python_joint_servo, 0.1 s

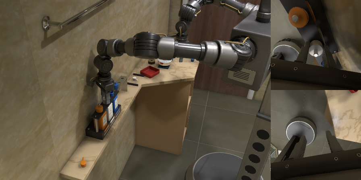R joints 108 4 -107 103 -71 14 -35, 467 -29 1012, 0 0 -100, 69 -73 0, 52. L joints 106 44 -132 64 -66 23 0, 587 523 959, 1 0 -100, 94 -35 1, 33. Torso joints 768. Base. Camera -192 1318 1743, 50 -67 -55, -80 -60 0
right.servo_j([1.887, 0.068, -1.866, 1.799, -1.234, 0.248, -0.605])
right.gripper.move(0.052)
left.servo_j([1.847, 0.772, -2.305, 1.115, -1.154, 0.407, -0.003])
left.gripper.move(0.033)
torso.move(0.768)
base.move(0.000, 0.000, 0.000)

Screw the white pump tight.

left.servo_j([1.846, 0.771, -2.303, 1.113, -1.156, 0.407, 0.005])
left.gripper.move(0.023)
